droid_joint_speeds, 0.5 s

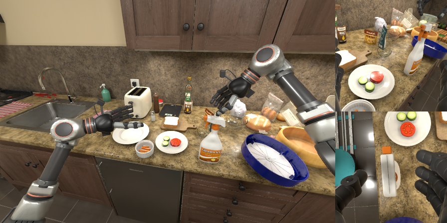R joints 85 21 -47 57 -91 104 -142, 662 -102 1223, 0 53 -85, 100 -1 0, 64, tips 0 -41 145, 23 40 147, 0 40 147, -23 40 147. L joints 19 35 8 111 -87 60 -122, 571 247 1188, 63 -78 -7, -77 -63 10, 126, tips 0 76 145, 23 -74 147, 0 -74 147, -23 -74 147. Torso joints 728. Base. Camera 139 17 1483, 85 17 -49, 19 -98 0

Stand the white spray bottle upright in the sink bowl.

[-0.15, 0.10, 0.00, 0.17, 0.01, -0.06, -0.03, 0.61, 0.000, 0.017, 0.001, 0.000, -0.016, 0.001, 0.000, -0.016, 0.001, 0.000, -0.016, 0.001, 0.00, 0.00, 0.00, 0.00, 0.00, 0.00, 0.00, 0.00, 0.000, 0.000, 0.000, 0.000, 0.000, 0.000, 0.000, 0.000, 0.000, 0.000, 0.000, 0.000, 0.000, 0.000, 0.000, 0.000]
